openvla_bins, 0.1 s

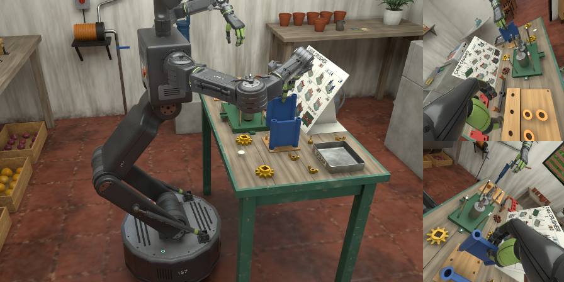R 280 -169 1525, -2 87 50, -18 -49 85, 6, tips 15 35 124, 24 57 126, 5 57 125, -10 40 59, -21 40 53. L 114 -506 1968, -1 87 50, -70 -36 61, 45, tips 15 -17 124, 24 -77 125, 6 -77 125, -10 -40 66, -21 -39 60. Base. Camera 1615, 0 -86 -50

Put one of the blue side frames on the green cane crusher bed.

128 128 128 128 128 128 0 128 128 128 128 128 128 128 128 128 128 128 128 128 128 128 128 128 128 128 128 128 120 128 128 128 128 128 128 128 128 128 128 128 128 128 128 128 128 128 128
